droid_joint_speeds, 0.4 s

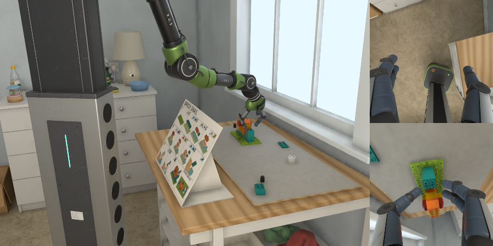R joints 41 13 65 -3 -38 -146, 506 -534 106, 26 19 -95, -40 91 7, 40, tips 0 -29 144, 12 29 146, -12 28 146. L joints 8 -2 122 37 -104 103, 475 221 332, 19 10 -98, 19 -98 -6, 126, tips 0 75 145, 12 -74 147, -12 -74 147. Torso joints 808. Base. Camera -1126 -646 634, 92 24 -30, 24 -97 -4

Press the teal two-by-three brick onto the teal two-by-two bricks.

[0.08, -0.41, 0.56, -1.07, -0.81, 1.84, 0.66, 0.000, -0.002, 0.004, 0.000, 0.000, 0.000, 0.000, 0.001, 0.003, 0.00, 0.00, 0.00, 0.00, 0.00, 0.00, 0.00, 0.000, 0.000, 0.000, 0.000, 0.000, 0.000, 0.000, 0.000, 0.000, 0.000, 0.000, 0.000, 0.000]
